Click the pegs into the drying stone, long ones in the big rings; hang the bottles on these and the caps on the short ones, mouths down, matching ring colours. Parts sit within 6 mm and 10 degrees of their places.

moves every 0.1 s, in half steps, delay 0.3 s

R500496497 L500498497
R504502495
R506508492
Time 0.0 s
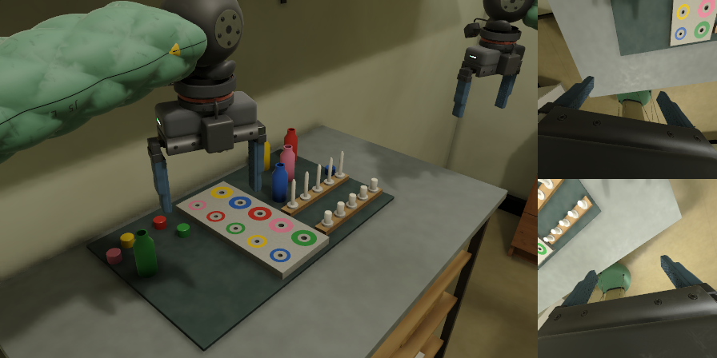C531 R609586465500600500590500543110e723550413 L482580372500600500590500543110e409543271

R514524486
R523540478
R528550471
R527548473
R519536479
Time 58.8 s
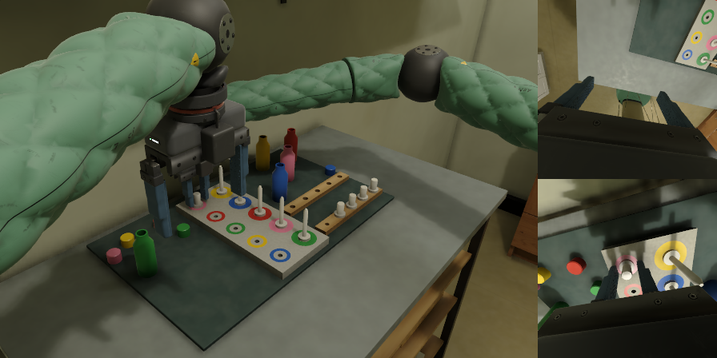C531 R460643465500600500568500574033e586570480 L481580365500600500567500574110e451543244

R518424499
R544416497
R571428495e548464523
R596452495
R607476494
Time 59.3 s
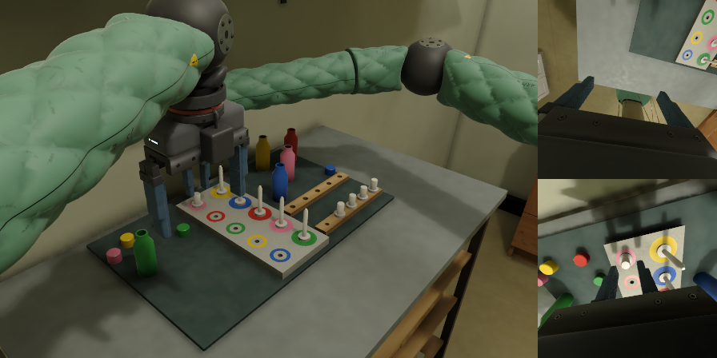C531 R461634465500600500568500574033e588565481 L480580365500600500567500574110e451543244

R613494493
R613498493
R613500490500498500500
R616500490e587502529
R614498492e590502526
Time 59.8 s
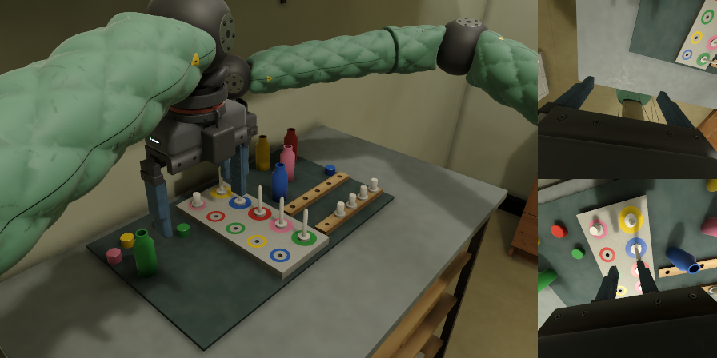C531 R484624463500600500568500574033e608558490 L481580365500600500567500574110e451543244

R613498493498500499500e588504522
R614500492
R616502493
R613510493
R606524493
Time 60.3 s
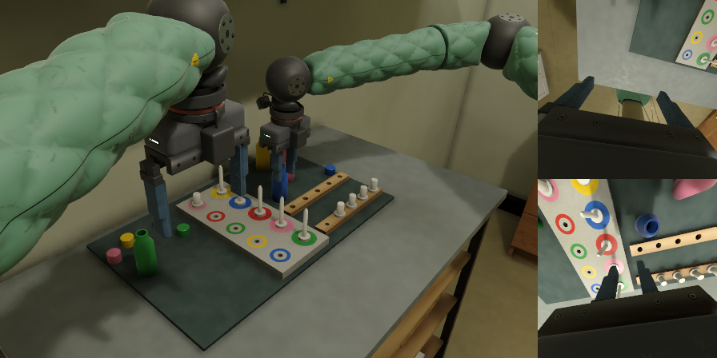C531 R512624461499600501567500574033e634557497 L481580365500600500567500574110e451543243

R582546494e561528508
R554562497e536530506
R530572498e507532503
R512568497e495530503
R504552498
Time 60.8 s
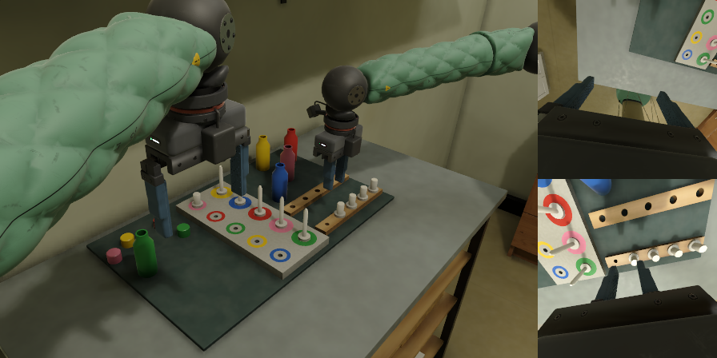C531 R538629459499600500567500574033e657561500 L481580365500600500567500574110e451543244

R501532498
R503514500
R503506500
hold
R501498498
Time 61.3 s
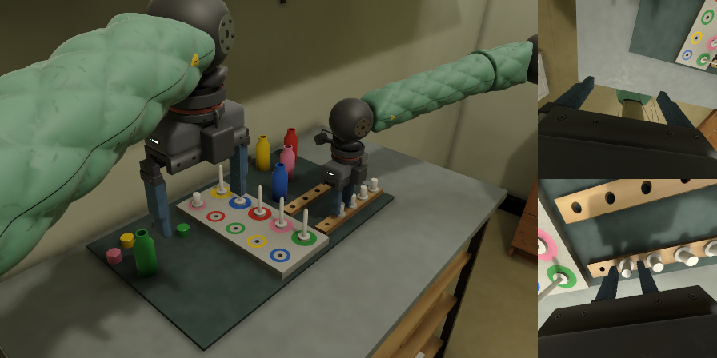C531 R542644459500600500567500574033e660567501 L480580365500600500567500574110e451543244

hold
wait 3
R501498498
R500498497
hold
hold
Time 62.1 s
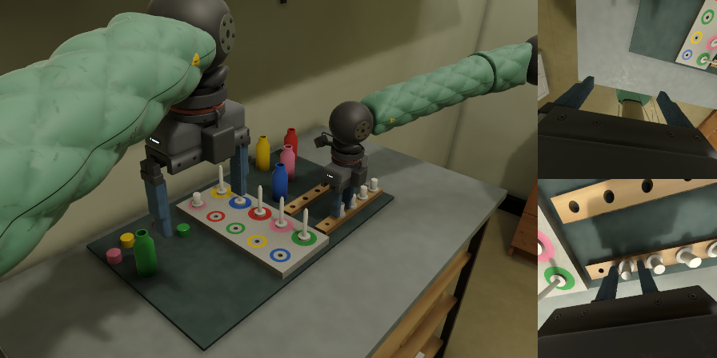C531 R542645458500600500567500574033e659568501 L481580365500600500567500574110e451543244

hold
R503496500500500500467
hold
hold
hold
R501492498
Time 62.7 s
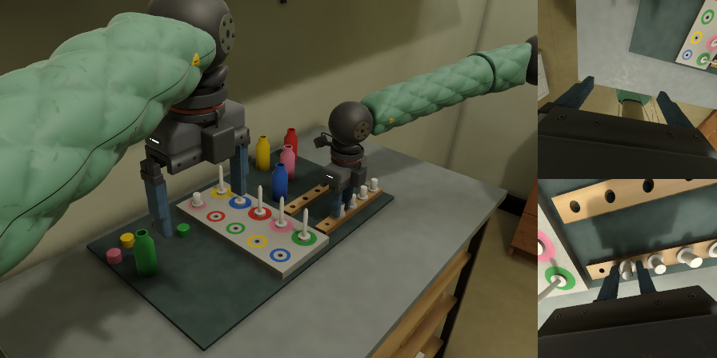C531 R542645458500600500567500574019e659568501 L481580365500600500567500574110e451543244

R501480498
R501456498
R503428500
R494408498e493464497
R477400497e469458493
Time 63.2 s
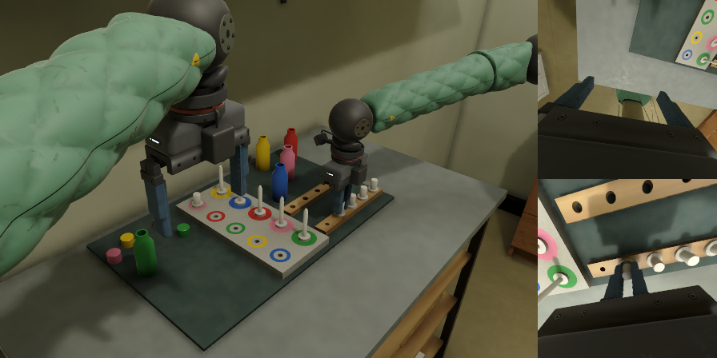C531 R542643458500600500567500574015e659567501 L481580365500600500567500574110e451543244

R448412494e439462492
R421440493e412474491
R399466491e393484489
R392488491e386496486
R388494490e384500482
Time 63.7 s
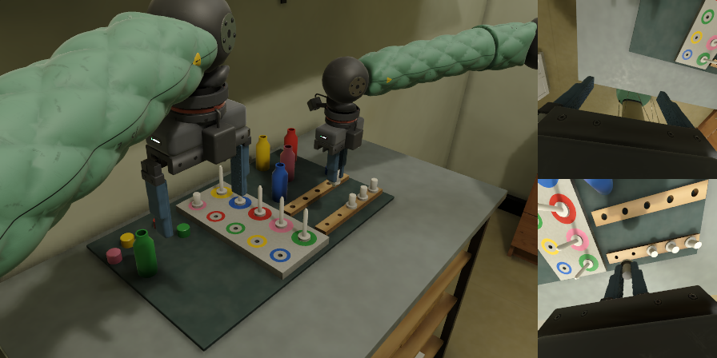C531 R535621458500600500567500574014e656558500 L481580365500600500567500574110e451543244

R391498492e385504477
R389496491e386506473
R391496492e390504468
R391498492
R390500494
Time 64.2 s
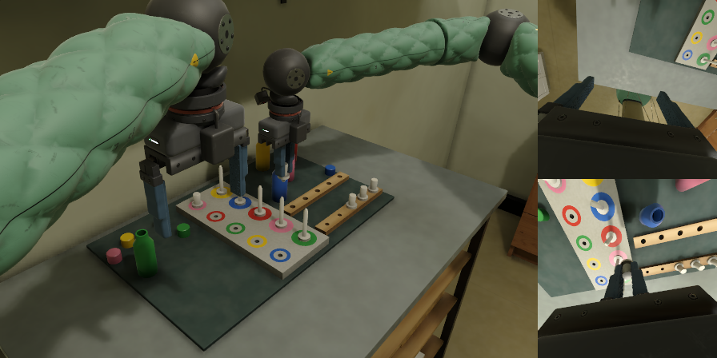C531 R506619456501600500567500574014e629555496 L480580365500600500567500574110e451543244

R400514494
R417536495
R441556497
R470566499
R492562501
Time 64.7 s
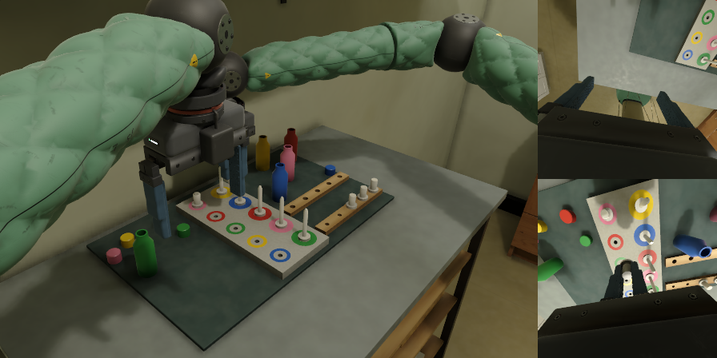C531 R478621454501600500567500574014e603556487 L480580365500600500567500574110e451543244

R502544501e484528495
R503522500
R503508500
R503504500
R503500500
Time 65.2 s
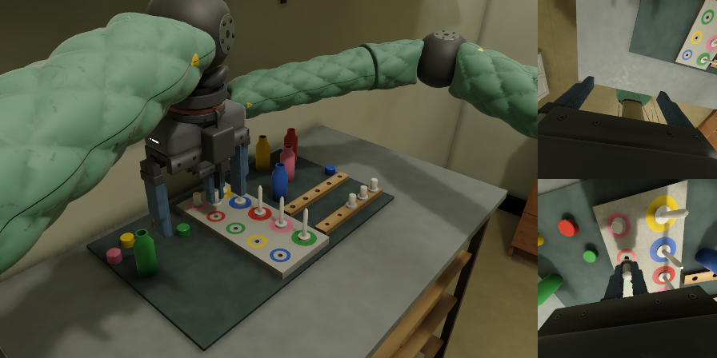C531 R472635454500600500567500574014e595564484 L481580365500600500567500574110e451543244

hold
hold
hold
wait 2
R504496501
hold
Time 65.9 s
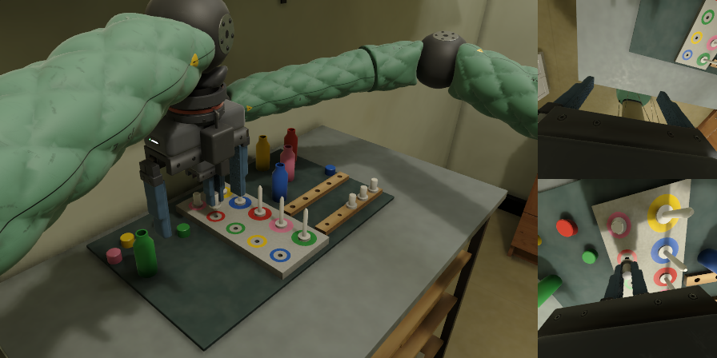C531 R472636454500600500567500574014e595564484 L480580365500600500567500574110e451543244

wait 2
R503506500
R503514500500498500500
R503518500
R501516498
R501516498
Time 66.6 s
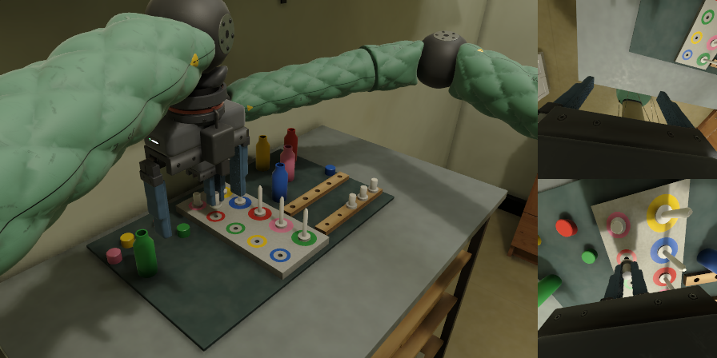C531 R472637454500600500567500574014e595564484 L480580365500600500567500574110e451543244

R503516500
R503516500
R503518500
R504524501
R504530501
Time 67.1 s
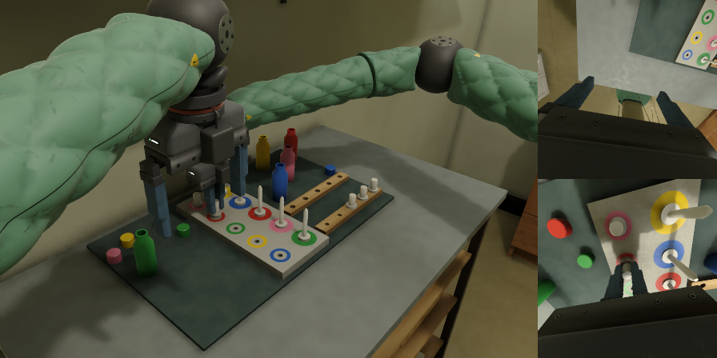C531 R472642454500600500566500575014e594567484 L480580365500600500567500574110e451543244

R504530501
R504520501
R504510501
R504500501
R504496501
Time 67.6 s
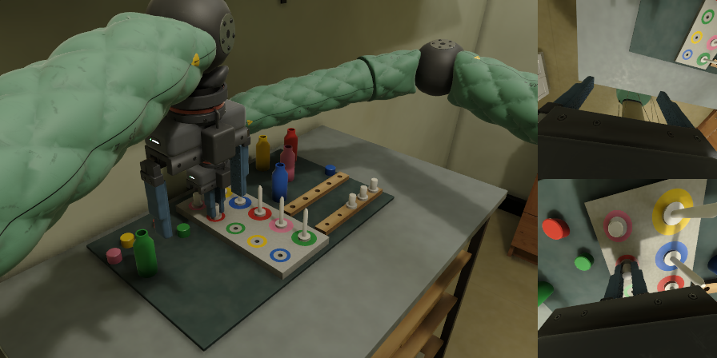C531 R472644454500600500566500575014e594569484 L481580365500600500567500574110e451543244

hold
hold
R504496498
hold
hold
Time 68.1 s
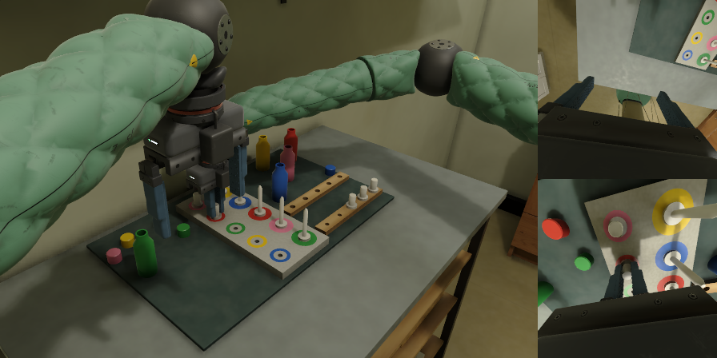C531 R472644454500600500566500575014e594568485 L480580365500600500567500574110e451543244

hold
R503496500
hold
hold
hold
R503496500500500500519
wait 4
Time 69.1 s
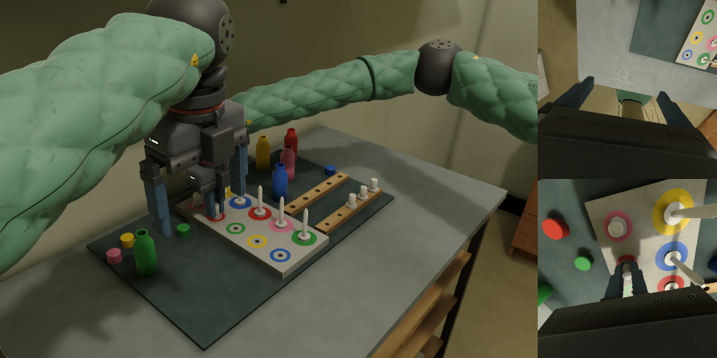C531 R472644454500600500566500575014e594568485 L480580365500600500567500574110e451543244

R504490501
R504476501
R507448503
R513422503
R539414506
